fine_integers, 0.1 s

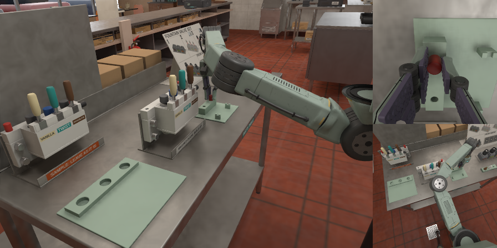R 784 -195 52, 0 0 -100, -99 -13 0, 16. Base. Camera 236 731 481, 53 -71 -47, -81 -58 -3
78388,-19477,5239,23598,-20708,35,1591,0,0,0

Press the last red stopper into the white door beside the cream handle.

78380,-19511,5243,23596,-20709,41,692,-6,0,-1
